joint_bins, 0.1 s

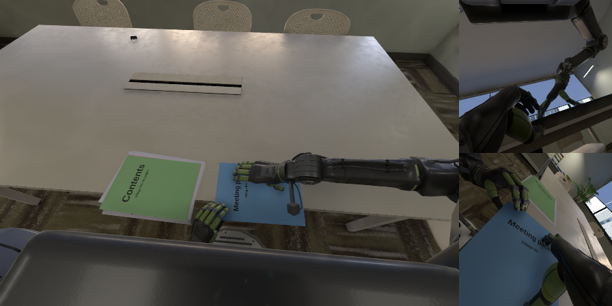R joints 68 50 -106 123 45 -35 7, 331 -77 744, 14 -1 -99, 18 98 1, 96, tips 15 -37 105, 21 130 107, 4 131 108, -13 131 104, -30 124 84. L joints -38 12 -26 92 -6 64 5, 219 31 752, 81 -56 -17, -20 0 -98, 29, tips 15 -25 124, 21 -69 125, 4 -69 126, -12 -68 122, -28 -71 109. Torso joints 370. Base. Head 5 58. Camera 87 5 1325, 54 4 -84, 8 -100 0

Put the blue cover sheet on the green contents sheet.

128 128 128 128 128 128 128 255 128 128 128 128 128 128 128 128 128 128 128 128 128 128 128 129 128 127 128 129 127 127 75 128 128 128 128 128 128 128 128 128 128 128 128 128 128 128 128 128 128 128 128 128
